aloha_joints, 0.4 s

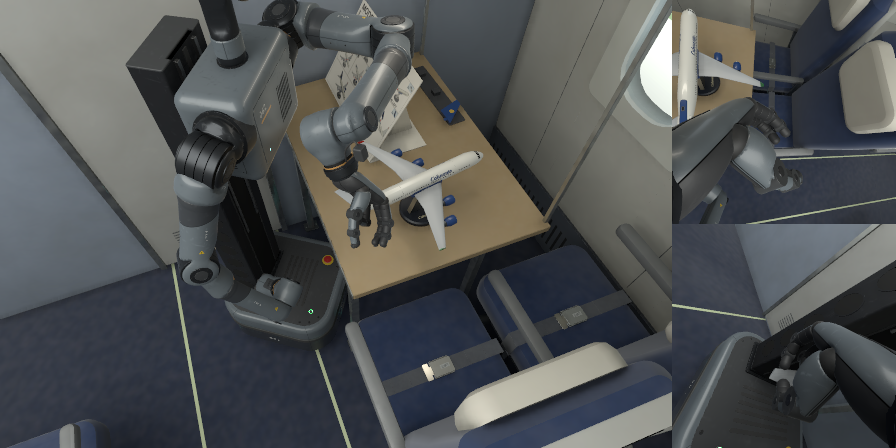R joints -16 26 -37 57 -125 66 6, 53 -182 502, -2 22 -98, -97 24 7, 6, tips 17 29 108, 25 58 109, 6 45 65, -13 42 58. L joints 99 11 -60 85 -114 85 -16, 420 -290 1181, 16 -80 -58, -57 -55 61, 50, tips 17 -13 124, 27 -80 125, 6 -80 124, -13 -40 67. Torso joints 699. Base. Camera 530 -736 1939, -20 51 -84, 96 27 -6
[1.728, 0.199, -1.055, 1.491, -1.985, 1.485, -0.274, 0.52, 0.017, -0.013, 0.124, 0.027, -0.080, 0.125, 0.006, -0.080, 0.124, -0.013, -0.040, 0.067, -0.279, 0.450, -0.647, 0.996, -2.186, 1.150, 0.108, 0.06, 0.017, 0.029, 0.108, 0.025, 0.058, 0.109, 0.006, 0.045, 0.065, -0.013, 0.042, 0.058, 0.699, 0.000, 0.000, 0.000]

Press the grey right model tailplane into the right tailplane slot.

[1.721, 0.197, -1.060, 1.493, -1.992, 1.480, -0.271, 0.52, 0.017, -0.013, 0.123, 0.027, -0.080, 0.125, 0.006, -0.080, 0.124, -0.013, -0.040, 0.066, -0.267, 0.436, -0.645, 0.960, -2.185, 1.140, 0.091, 0.00, 0.019, 0.034, 0.106, 0.025, 0.055, 0.107, 0.006, 0.045, 0.065, -0.013, 0.043, 0.058, 0.742, 0.000, 0.000, 0.000]
